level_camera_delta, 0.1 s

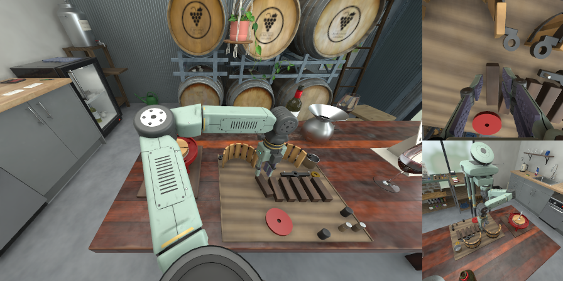R 216 476 368, 0 100 0, 97 0 22, 34. Base. Head 0 40. Camera 554, 0 64 77, 100 0 0

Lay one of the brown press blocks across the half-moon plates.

R499524500500500500500 B500500500
